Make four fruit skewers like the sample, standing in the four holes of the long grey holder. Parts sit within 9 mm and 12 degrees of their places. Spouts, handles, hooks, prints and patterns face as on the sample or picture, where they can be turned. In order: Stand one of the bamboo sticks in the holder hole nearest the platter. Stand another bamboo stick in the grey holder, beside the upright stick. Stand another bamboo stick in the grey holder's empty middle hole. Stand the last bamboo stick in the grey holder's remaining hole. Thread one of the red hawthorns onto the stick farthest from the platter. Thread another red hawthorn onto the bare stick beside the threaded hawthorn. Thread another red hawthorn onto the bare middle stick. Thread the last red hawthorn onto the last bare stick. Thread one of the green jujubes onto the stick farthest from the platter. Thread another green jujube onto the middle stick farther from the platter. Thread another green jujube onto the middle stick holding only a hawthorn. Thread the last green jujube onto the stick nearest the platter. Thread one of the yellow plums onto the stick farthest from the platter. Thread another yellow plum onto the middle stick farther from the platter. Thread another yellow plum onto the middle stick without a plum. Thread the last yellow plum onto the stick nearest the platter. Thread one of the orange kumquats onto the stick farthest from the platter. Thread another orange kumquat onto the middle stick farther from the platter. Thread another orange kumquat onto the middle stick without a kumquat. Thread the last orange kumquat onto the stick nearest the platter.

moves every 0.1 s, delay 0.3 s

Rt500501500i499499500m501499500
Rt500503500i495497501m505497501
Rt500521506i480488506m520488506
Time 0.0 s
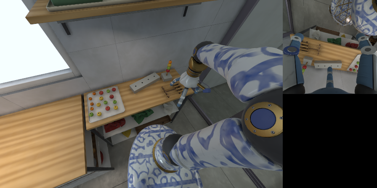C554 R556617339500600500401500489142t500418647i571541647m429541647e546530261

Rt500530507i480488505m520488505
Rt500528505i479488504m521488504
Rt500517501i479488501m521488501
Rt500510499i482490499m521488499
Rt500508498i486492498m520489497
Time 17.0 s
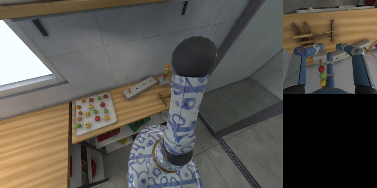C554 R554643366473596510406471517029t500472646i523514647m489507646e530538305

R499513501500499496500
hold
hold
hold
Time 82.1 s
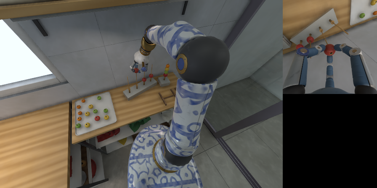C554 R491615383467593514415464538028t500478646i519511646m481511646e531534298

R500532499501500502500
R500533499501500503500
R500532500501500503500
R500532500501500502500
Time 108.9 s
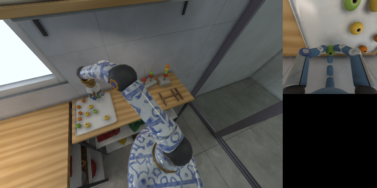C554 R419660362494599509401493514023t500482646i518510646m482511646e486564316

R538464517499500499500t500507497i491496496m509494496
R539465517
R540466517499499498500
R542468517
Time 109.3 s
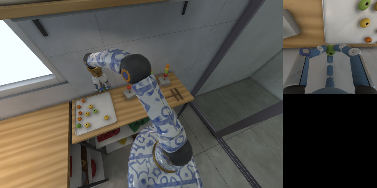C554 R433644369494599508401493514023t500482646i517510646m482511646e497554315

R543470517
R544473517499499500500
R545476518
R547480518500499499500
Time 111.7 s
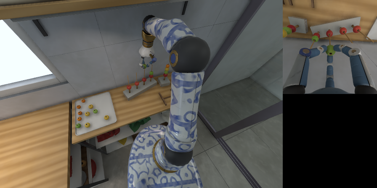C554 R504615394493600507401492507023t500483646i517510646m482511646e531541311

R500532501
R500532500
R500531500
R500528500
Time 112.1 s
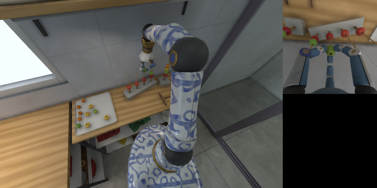C554 R504624394493599507401492507022t500483646i517510646m482511646e531542313

R500522500t500505498i491497496
R500515499
R500508499
R499504500
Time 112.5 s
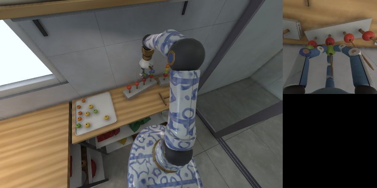C554 R504636394493599507401492507022t500483646i517510646m482511646e531544316

hold
R500504500
Rt500504499i494498498m507495497
R500502500t500501499i498499499m503498499
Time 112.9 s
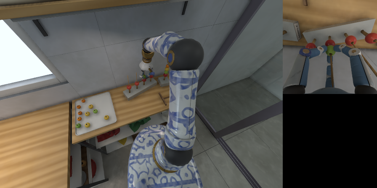C554 R504639394493599507401492507022t500483646i516510645m482511646e531545317

R500499500t500499500i501500500m500501500
R500491499t500499500i501501500m499501500
R500480499t500498500i501501500m498501500
R499465500t500495500i503502500m497502500
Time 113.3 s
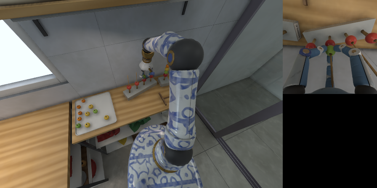C554 R504639394493599507401492507023t500483646i517511646m481511646e531545317

R498455499t500489500i509505500m492504500
R492453494t500489501i509504501
R483458487t500492501i507503501
R470468479
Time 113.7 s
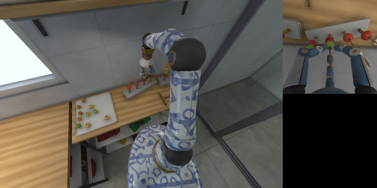C554 R504631394493599507401492507028t500480646i518512646m480512646e531543314

R461479473
R456485469
R455489468
R454493469
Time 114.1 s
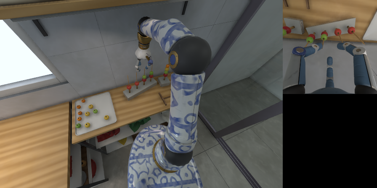C554 R497613388493599507401492507047t500469647i527516647m473516646e529539307

R454497470
R453501470499501501500
R453505470
R454511472499500500500
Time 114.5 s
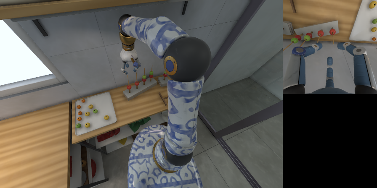C554 R477608374493600507400493507047t500468647i527516647m473516646e524536300

R454516472499500500500
R455522474499501500500
R458526476499501499500
R459531476498502499500
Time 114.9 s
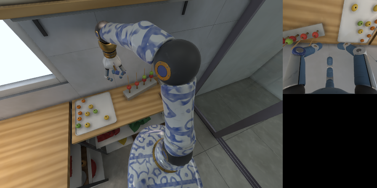C554 R457610361494600506401493508047t500468647i527516647m473516646e518536299

R462533477498502499500
R464536477498502499500
R466537478498502499500
R468539477498502499500
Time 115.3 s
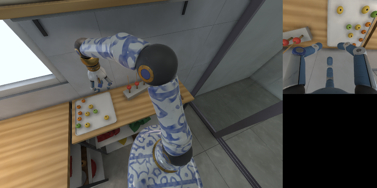C554 R439622350496600504401495510047t500468647i527516647m473516646e508541302

R471541478498502499500
R477543482499501499500
R484543487
R492535492500500500500
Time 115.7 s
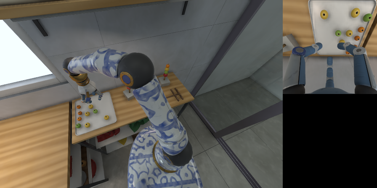C554 R424638339499600501401498513047t500468647i527516647m473516646e495549305

R498525497
R500513500
hold
hold
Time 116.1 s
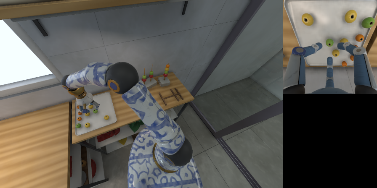C554 R416656333500600500401500514047t500468647i527516647m473516646e485557307

hold
hold
R501506500t500504500i498499500m502499500
R501512501t500506500i496498500m504498500
R501515501t500506500
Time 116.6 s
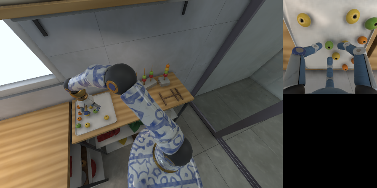C554 R416659333500600500401500515047t500468647i527516647m473516646e484558308

R501514500t500506500i496497500m504498500
R501511500t500506500i496497500m504498500
R501507500t500506500i496497500m504498500
Rt500506500i496498500m504498500
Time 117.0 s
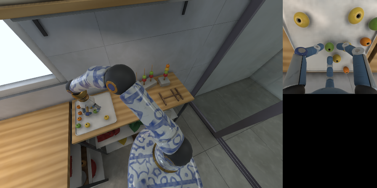C554 R417664333500600500401500515039t500474647i524514647m476514646e483560309

R500500500t500506500i495498500m504498500
Rt500500499i495498500m499500500
Rt500503499i498499499m502498499
Rt500506497i495497497m506496497
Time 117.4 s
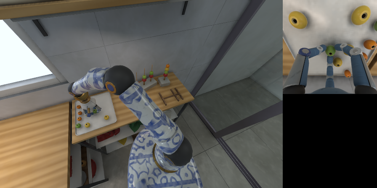C554 R417667333500600500401500515028t500481647i520511647m480512646e483561309

Rt500507498i494496497m508495497
R500499500
R500491500
R502482502t500506497
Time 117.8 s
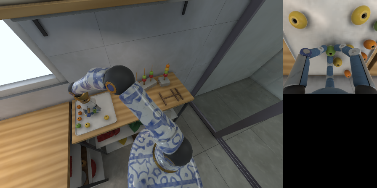C554 R417667333500600500401500515025t500483647i518510646m480512646e483561309

R510472509500501500500i494497497m508495497
R518466517500502500500
R524463523
R527463525500501500500t500506497i493496496m509494496
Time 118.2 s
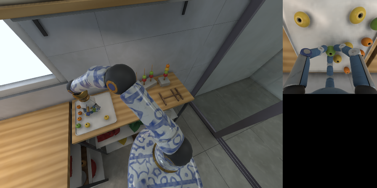C554 R418662334500600500401500515024t500483647i518510646m481512646e484560309

R529463526500501500500t500507497i492495496m510494495
R531464526500501500500
R532465527
R532466527
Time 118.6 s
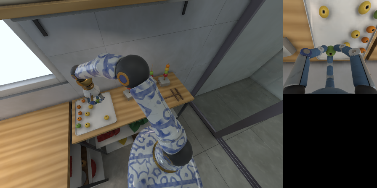C554 R428646344499600501401499517023t500483646i517510646m481512646e494552309

R532468526
R534469526
R536471526500498500500
R537473526500497500500
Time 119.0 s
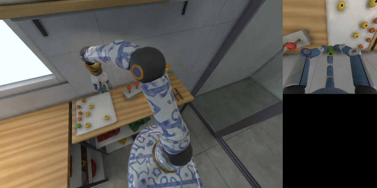C554 R441630356499600501402499517023t500483646i518510646m481512646e504546308

R540475526500496499500
R541478526500496499500
R543483525500494499500
R545487524500493499500i491497497m509493496
